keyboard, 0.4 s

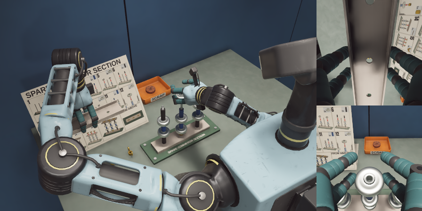R 54 686 825, -46 44 77, 86 0 52, 32, tips 19 -24 131, 19 24 131, -19 28 131, -19 -28 132. L -252 665 664, 0 100 0, -53 0 85, 50, tips 19 33 131, 19 -33 131, -19 -33 131, -19 33 131. Base. Camera 941, -2 68 74, 100 4 0

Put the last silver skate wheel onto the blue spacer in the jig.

R> a1 f9 middle 0 -2 -2 ring 0 2 -2 L> x15
